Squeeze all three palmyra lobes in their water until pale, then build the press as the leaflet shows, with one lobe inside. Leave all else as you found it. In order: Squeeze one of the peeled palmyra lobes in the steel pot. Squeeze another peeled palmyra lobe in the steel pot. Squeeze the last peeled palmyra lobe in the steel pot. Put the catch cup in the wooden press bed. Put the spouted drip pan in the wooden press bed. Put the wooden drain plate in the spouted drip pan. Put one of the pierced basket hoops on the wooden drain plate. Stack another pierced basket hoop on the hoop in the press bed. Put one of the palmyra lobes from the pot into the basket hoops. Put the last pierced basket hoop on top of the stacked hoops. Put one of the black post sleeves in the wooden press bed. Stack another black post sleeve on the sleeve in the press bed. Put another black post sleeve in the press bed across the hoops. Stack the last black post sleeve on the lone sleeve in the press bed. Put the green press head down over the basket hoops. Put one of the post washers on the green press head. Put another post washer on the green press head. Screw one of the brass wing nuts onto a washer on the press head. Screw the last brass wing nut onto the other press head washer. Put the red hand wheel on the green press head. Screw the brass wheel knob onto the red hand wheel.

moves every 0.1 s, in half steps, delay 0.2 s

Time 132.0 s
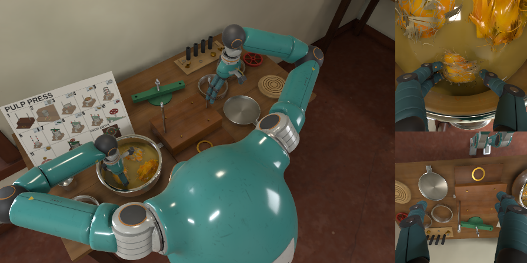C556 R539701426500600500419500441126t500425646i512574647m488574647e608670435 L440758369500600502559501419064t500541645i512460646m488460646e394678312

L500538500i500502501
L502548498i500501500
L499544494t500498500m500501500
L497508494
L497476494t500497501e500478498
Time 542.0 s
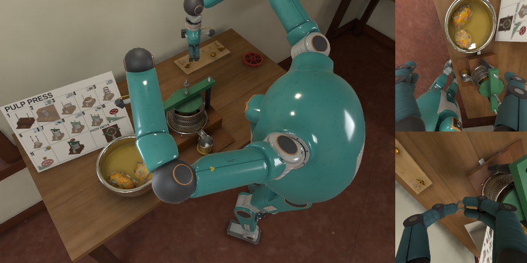C556 R512707475500600501518501402010t500485629i512511631m488512631e577636511 L477682380500600500464500593126t500588637i512413639m488413639e499641310

R525476414499462498500
R523476415500462500500
R522478418500466500500e478480469
R520482434500472500500e482482473
R514488453499480498500e485488478
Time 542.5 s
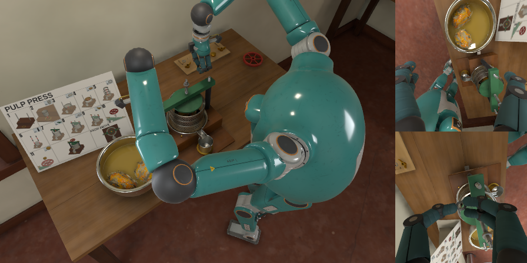C556 R518701453500600501551501414010t500485629i512511631m488512631e571631504 L477682380500600500464500593126t500588637i512413639m488413639e499641310

R508494477499490498500
R501498495500496500500
hold
hold
R516512512
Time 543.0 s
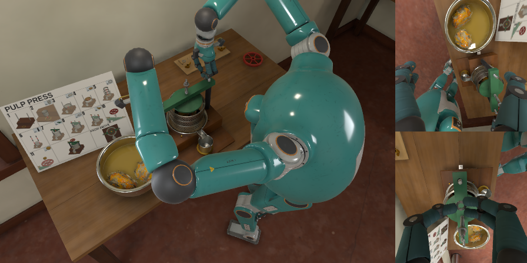C556 R520699446500600501559501420010t500485629i512511631m488512631e569629501 L477682380500600500464500593126t500588637i512413639m488413639e499641310

R530522524497500499500
R531526526
R525526520
R513528511
R504526502
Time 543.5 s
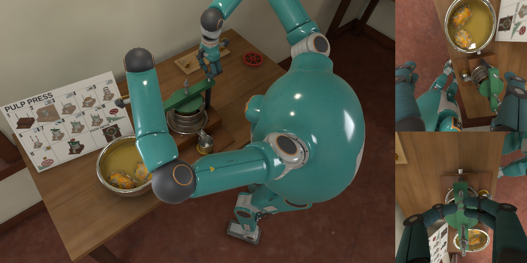C556 R526704451501600500559500420010t500485629i512511631m488512631e574632506 L477682380500600500464500593126t500588637i512413639m488413639e499641310

R500518500
hold
Rt500503499i500496498m500496498
hold
hold
